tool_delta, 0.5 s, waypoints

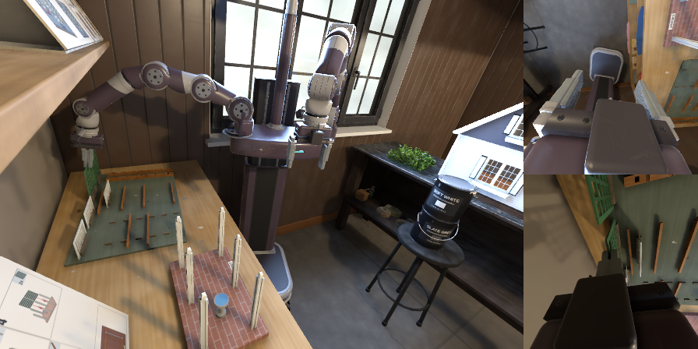R -635 460 836, -16 99 -6, 91 17 39, 3. L 168 287 657, 0 100 0, -99 0 -14, 94. Base. Camera 1448, 5 46 89, 99 -11 0

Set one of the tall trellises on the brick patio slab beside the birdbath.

R498495476502500501502 L500500499 B500500500
